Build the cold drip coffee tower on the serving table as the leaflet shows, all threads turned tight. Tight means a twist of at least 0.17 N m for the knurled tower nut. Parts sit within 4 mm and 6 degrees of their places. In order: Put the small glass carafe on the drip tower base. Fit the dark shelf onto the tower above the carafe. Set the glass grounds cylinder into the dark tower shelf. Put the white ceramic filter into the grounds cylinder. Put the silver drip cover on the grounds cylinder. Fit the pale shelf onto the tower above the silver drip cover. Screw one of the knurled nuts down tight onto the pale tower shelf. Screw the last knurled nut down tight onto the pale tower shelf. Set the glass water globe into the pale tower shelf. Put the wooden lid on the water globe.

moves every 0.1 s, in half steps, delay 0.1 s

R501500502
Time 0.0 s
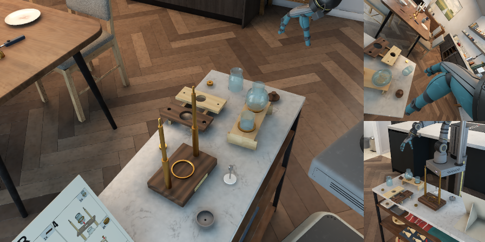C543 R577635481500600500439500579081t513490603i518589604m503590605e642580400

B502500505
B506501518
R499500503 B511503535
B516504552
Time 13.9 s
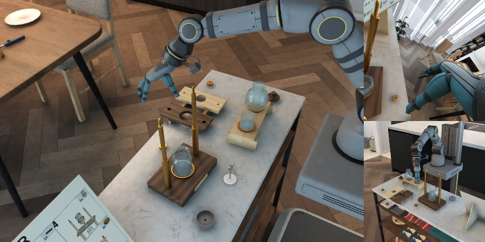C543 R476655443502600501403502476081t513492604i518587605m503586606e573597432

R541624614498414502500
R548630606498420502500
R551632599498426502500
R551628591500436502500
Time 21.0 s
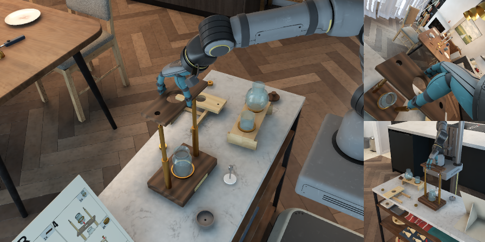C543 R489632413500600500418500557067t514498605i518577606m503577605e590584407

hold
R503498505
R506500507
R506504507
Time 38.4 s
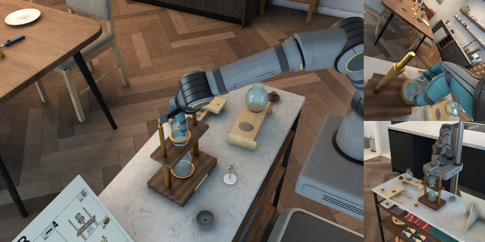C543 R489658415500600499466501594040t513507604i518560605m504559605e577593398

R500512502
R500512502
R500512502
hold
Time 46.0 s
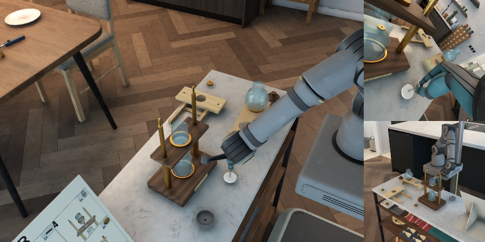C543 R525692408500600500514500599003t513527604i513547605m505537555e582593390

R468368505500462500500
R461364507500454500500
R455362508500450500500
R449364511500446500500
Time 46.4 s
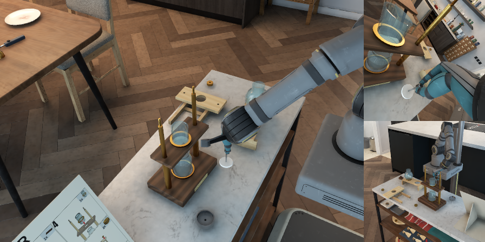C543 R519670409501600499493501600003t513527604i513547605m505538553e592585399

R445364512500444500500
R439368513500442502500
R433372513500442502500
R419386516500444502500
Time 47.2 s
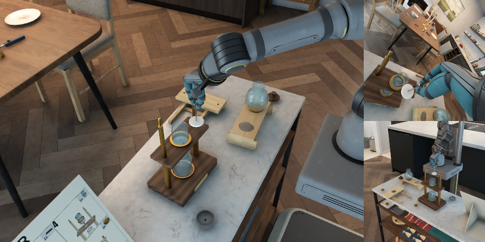C543 R497636413501600500439501579003t513527604i513547605m505538553e591584404

R455532510500488502500
R481528506
hold
hold
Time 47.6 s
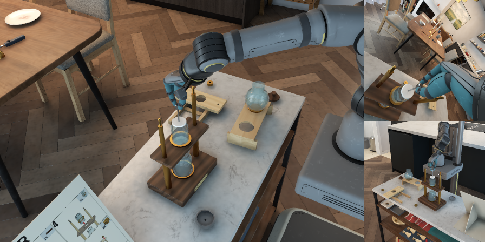C543 R489639414501600500434500575003t513527604i513547605m505538553e587586403

hold
hold
hold
R502504502
R504510501
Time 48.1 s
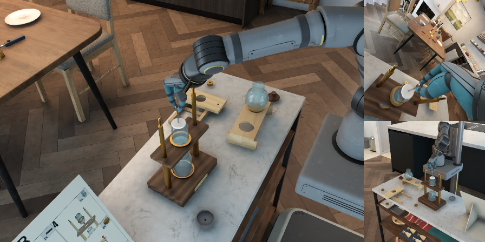C543 R489640414500600500434500575003t513527604i513547605m505538553e586586403

R504516501
R502520502
R500526502
R500532502
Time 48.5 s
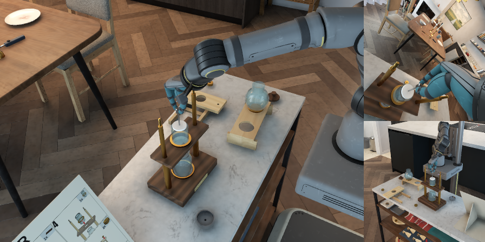C543 R489643414500600500434500575003t513527604i513547605m505538553e586586403

R501542504
R501550504
R501556504
R502558502
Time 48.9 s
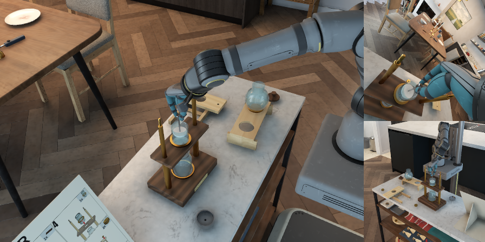C543 R489651414500600500434500575003t513527604i513547605m505538553e585587402

R502552502
R502542502
R500526502
hold
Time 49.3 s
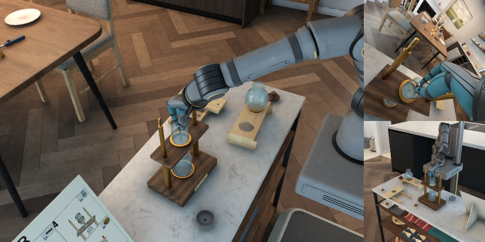C543 R490657414500600500434500575003t513527604i513547605m505538553e584588401

R500504502
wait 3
Rt501505498i501495498
Rt499500500i500499500
Rt500499500i500501500
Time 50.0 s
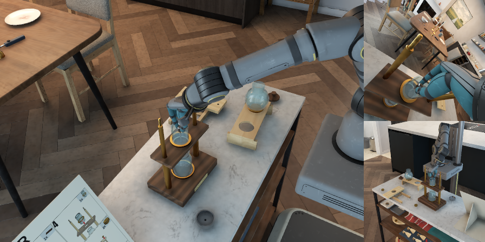C543 R489659414500600500434500575003t513527604i513547605m505538553e584588401

Rt500499500i500502500
Rt501498500i500502500
Rt500497500i499503500
hold
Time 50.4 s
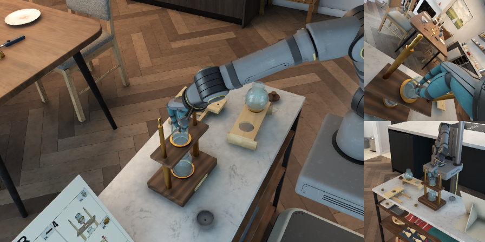C543 R489659414500600500434500575006t513525604i513549605m505538553e584588401

Rt500497500i499503500
Rt500496500
Ri499504500
hold
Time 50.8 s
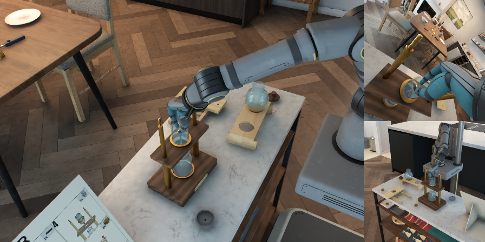C543 R489658414500600500434500575007t513525604i513549605m505538553e584588401

Rt500495501
Ri499505501
R500498502
R500492502t500494501i499506501
R500482502
R500474502t500494501
R500468502t499499501i499505501m500499510
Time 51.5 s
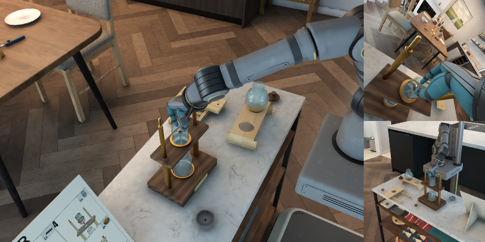C543 R490657414500600500434500575010t513523604i513552605m505538553e584588401

R500470502t500504500i500498500
Rt500511498i501491498m500499506
Rt500503500i500498500m500500503
hold
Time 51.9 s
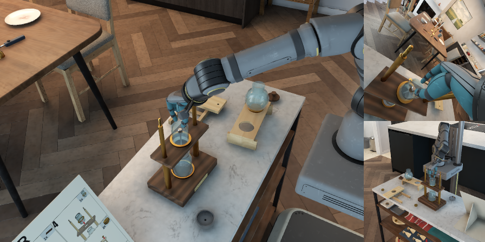C543 R490653414500600500434500575007t513525604i513552605m505536561e585587402

hold
Rt500499500
R500498502
R505492495
R512484481500502500500
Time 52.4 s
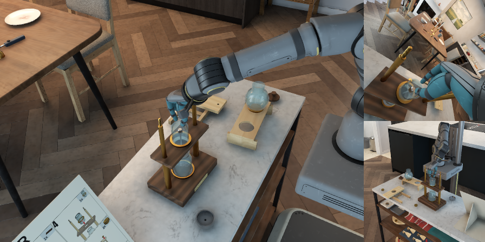C543 R490653414500600500434500575007t513525604i513553606m506536562e585587402

R530478452500506500500
R547476424500508500500
R560486399500512500500e535490474
R564504390500516500500
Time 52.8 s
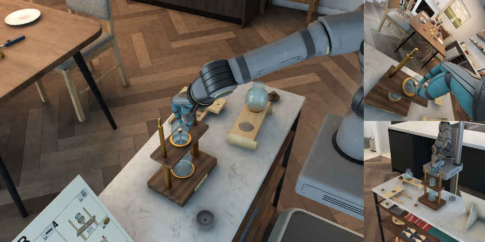C543 R495650404500600500436500577007t513525604i513553606m506536562e589585400

R555542396500520500500
R545580406500524500500
R530616422500524498500
R520638432500524500500
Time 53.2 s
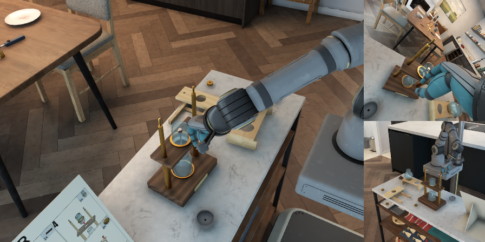C543 R503659388500600500446500584007t513525604i513553606m506536562e590587393

R514650442500522500500
R511654446500520500500
R508646453500518500500
R507634457498514500500
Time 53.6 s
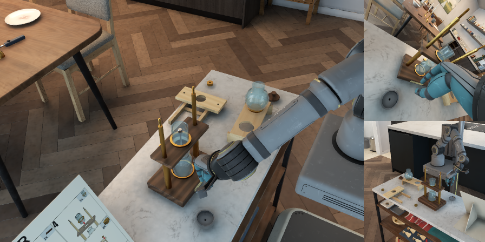C543 R505680380500600501455499589007t513525604i513553606m506536562e584594385

R505604468
R504574479498504500500
R502542489
hold
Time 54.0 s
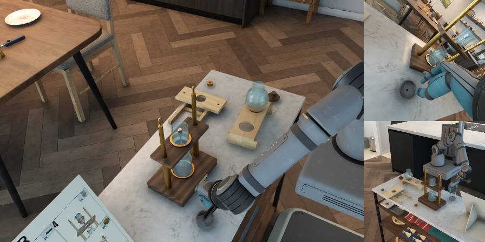C543 R505696375500600500459500591007t513525604i513553606m506536562e579604377

R500506500
hold
hold
Rt500499500i500502500
Rt500491502i500510502m499500509
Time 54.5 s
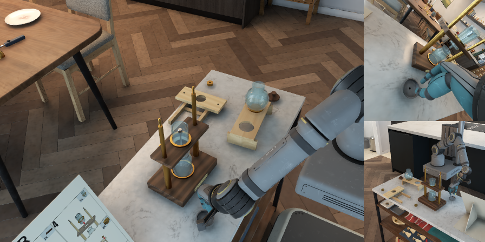C543 R505698374500600500459500591008t513525604i513554606m506536562e578605376

Rt500479502i501521502m498512529
Rt500472500i503528500m497537540
Rt500473498i502520499m498549533
Rt500481496i504517496m500544515
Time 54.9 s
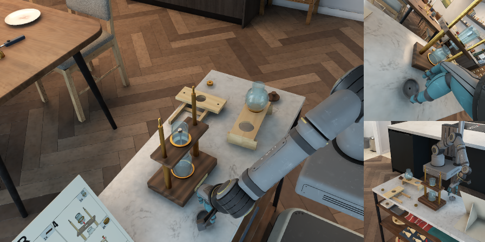C543 R505697374500600500459500591061t512500606i515580607m503565603e578605376

Rm501523503
Rt500496499m501510499
hold
R498504502t500506501i501491501m500496499
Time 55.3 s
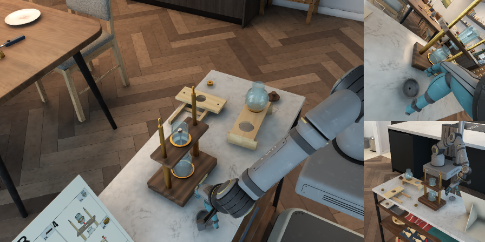C543 R505697374500600500459500591081t513490603i517589604m504588605e578605376

R496510501t500505501m500495500
R494524501t500505501i500492501m500494500
R492538502t500505500m500494500
R492546502t500505501i500497501m500498500
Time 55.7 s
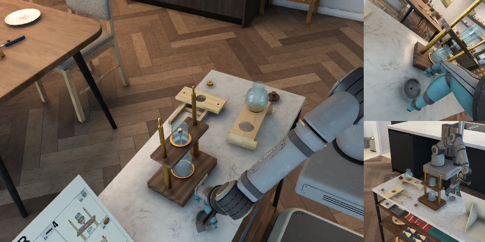C543 R505700374500600500459500591073t512496604i518580605m504583605e577607376

R494542501t500502500i500499500m500498500
R496530501t500502500i500498500m500499500
R498516502t500506500i500496500m500497500
R500506502t500501500i500501500m500499500
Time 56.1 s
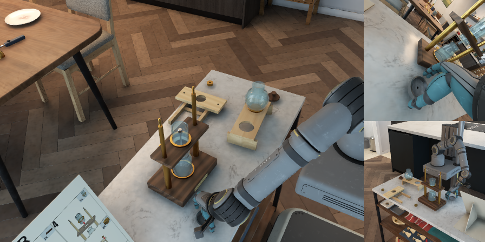C543 R504706374500600500459500591066t513500605i518577605m504580605e575611374

Rt500499500m500499500
Ri500503500
hold
Rt500502500i500498500m500497500
R500500502t500504500i500496500m500495500
Ri500496500m500495500
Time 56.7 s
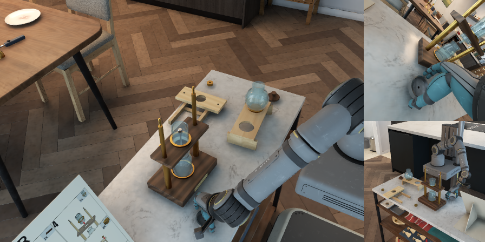C543 R504706374500600500459500591064t513501605i518577605m504577605e575611374

R500502502t500504500i500496500m500495500
Rt500504500i500496500m500495500
Ri500496500m500495500
Rt500503500i500496500m500495500
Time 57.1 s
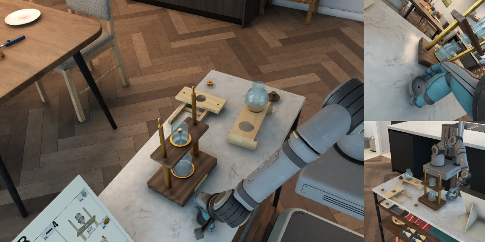C543 R504707374500600500459500591055t513505605i518573605m504572605e575611374

Rt500504500i500496500m500495500
Ri500496500m500495500
Rt500500499i500495500m500498500
Rt500499500i500495500m500501500
Rt500504500i500499500m500499500
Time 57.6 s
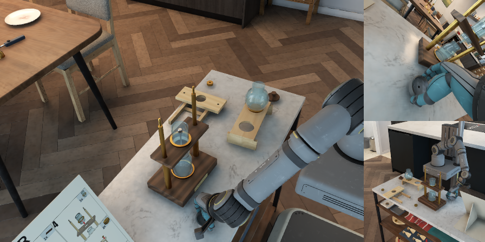C543 R504707374500600500459500591049t513506604i518567606m504567605e575611374

Rt501512500i500496500m500497500
Rt501519498i500493499m500494499
Ri500490499
Rt501517498i499488498m500492498
hold
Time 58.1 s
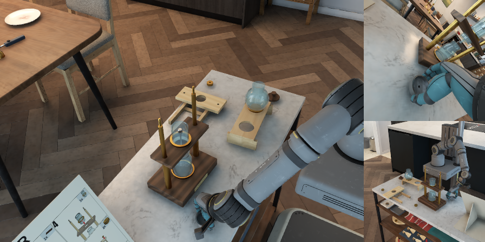C543 R504707374500600500459500591046t513509604i518568606m504567605e575611374

R498490502
R498476502t500517498
R499450504
R498418509500498500500
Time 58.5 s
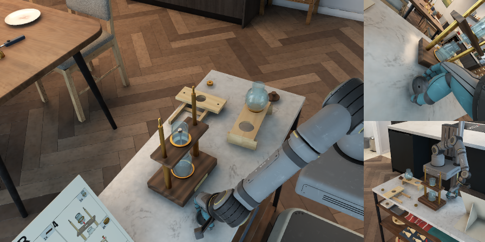C543 R504706374500600500459500591046t513509605i518567605m503566605e575611374

R494388520500492500500
R490370531500482500500
R487362542500474500500
R484360551500468500500
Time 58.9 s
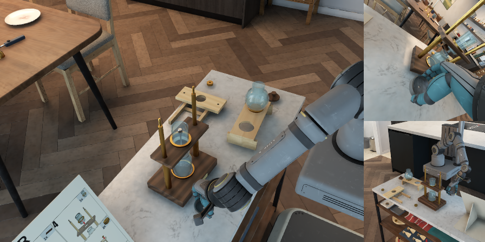C543 R503689377500600500454500589046t513509605i518567605m503566605e580599381

R482362557500464500500
R479364564500460500500
R477368571500458500500
R474374577502456500500
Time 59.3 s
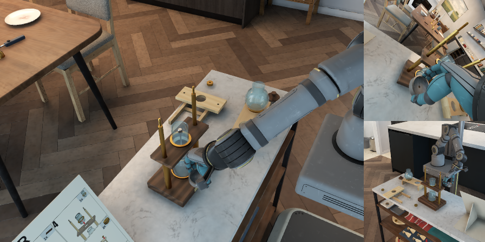C543 R500667385500600500438500578046t513509605i518567605m503566605e588589392

R468384587500458500500
R463402600500460500500
R459432609500466500500
R457468612500474500500
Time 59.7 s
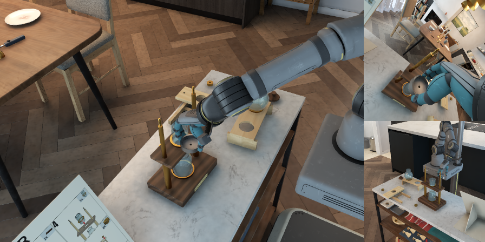C543 R495650399500600499422501563046t513509605i518567605m503566605e592584402

R466502596502482500500
R477524564
R489530535
hold
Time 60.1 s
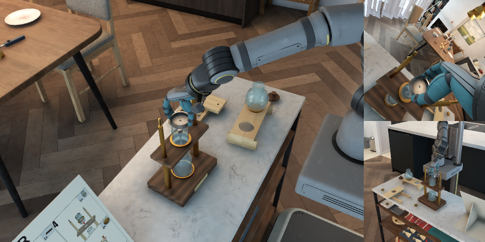C543 R490649412501600500416500554046t513509605i518567605m503566605e589585405

hold
hold
R500500502
hold
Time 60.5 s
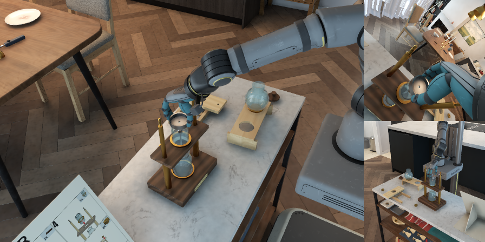C543 R489652413500600500416500554046t513509605i518567605m503566605e589585405

hold
R500502502498500500500
R498506502
R499510504
R501512504498500500500
R501510504
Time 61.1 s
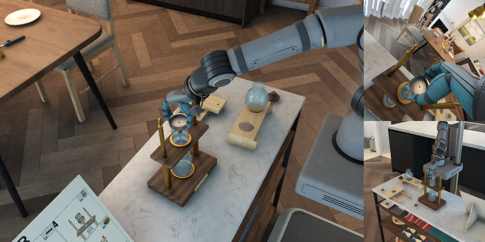C543 R489653413500600500416500554046t513509605i518567605m503566605e588585405

R500510502
R500508502
R500510502
R500510502
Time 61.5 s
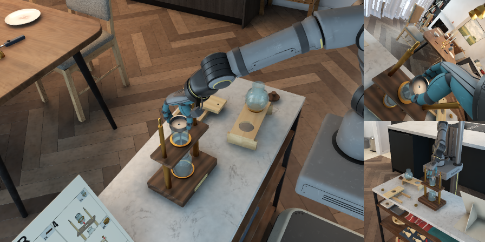C543 R489654413500600499416500554046t513509605i518567605m503566605e588585405

R500510502
hold
hold
hold
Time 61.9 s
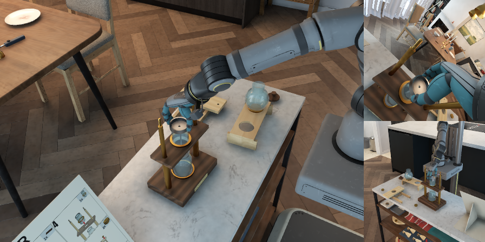C543 R489656413500600499416500554046t513509605i517567605m503566605e588585405

R500500502t500509499i500494499m500496499
R500498502t500501500i500500501m500500501
Rt500499500i500501500m500501500
R500494502t500499500i500502500m500502500
R500482502t500498500i500502500m500502500
R504464507t500498500i500503500m500503500
R518438527500506500500t500493500i500509500m500509500
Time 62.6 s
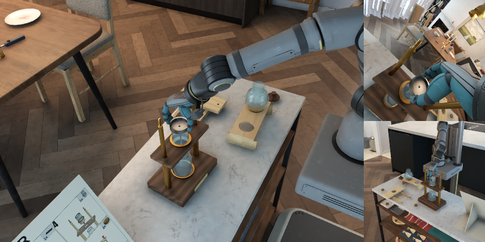C543 R489655413500600499416500554051t512506605i518570606m503569605e588585405

R536422553500514500500t500488500i500513500m500514500
R559418590500530500500t500487499i500514499m500516500
R575432619500546500500i500510499
R576470643500562500500
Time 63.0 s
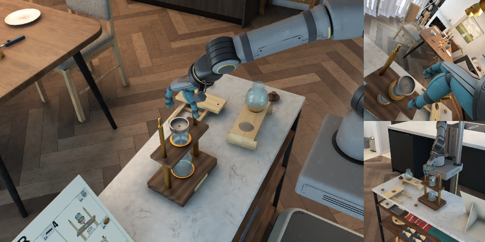C543 R495643421500600499421500561078t512494604i518584605m503584606e596582409

R570512652500574500500
R554558654500584498500
R539588649502588498500
R525610642502592498500e402538483
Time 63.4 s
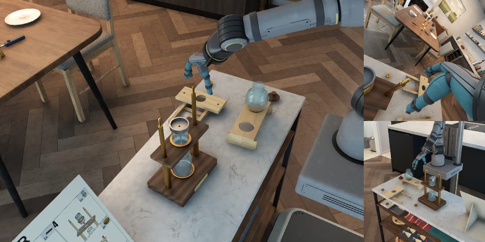C543 R504643441499600499445501584081t512491604i518587605m503587605e598581412

R516620638502592500500e382556483
R511626635502590500500
R506628632502588500500
R504630630502584500500
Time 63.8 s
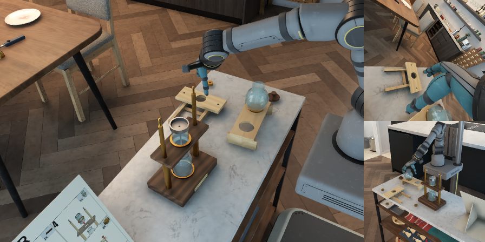C543 R508664466500600499498501600081t512491604i518587605m503587605e576592410

R503632626502578500500
R502630620500566500500
R502620610500556500500
R503596587500540500500
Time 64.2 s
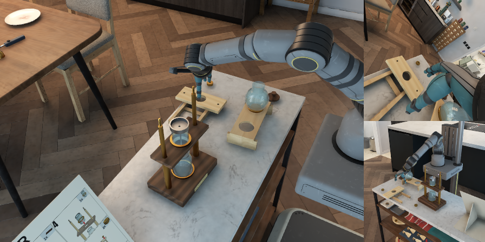C543 R508681483501600500535500594081t512491604i518587605m503587605e562606416

R502570563500526502500
R502540536
hold
hold
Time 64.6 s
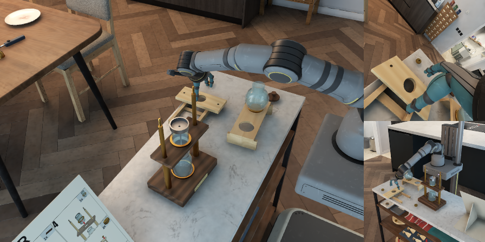C543 R508694495501600500551500586081t512491604i518587605m503587605e555620426

hold
R500498500500500500500
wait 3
R499508504
R495518505
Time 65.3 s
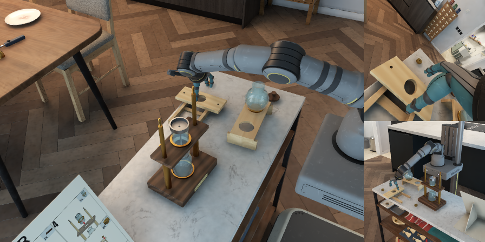C543 R508695495500600500552500585081t512491604i518587605m503587605e555621427

R492534508
R490544508
R493544508
R497538505
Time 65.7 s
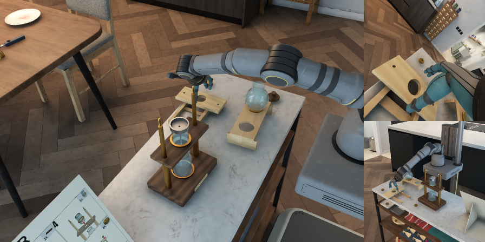C543 R507700496500600500552500585081t512491604i518587605m503587605e554626429

hold
R500512502
hold
hold
